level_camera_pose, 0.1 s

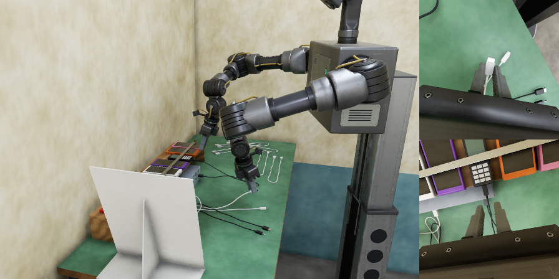R -35 560 1521, -30 95 9, 28 0 96, 20. L 171 652 1270, 28 95 14, 44 0 -90, 15. Base. Camera 732, 0 33 94, 100 0 0
R491640630470595509528500596020 L543663567528595514544500410015 B500500500

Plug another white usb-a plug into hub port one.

L533662565521595523575500434000
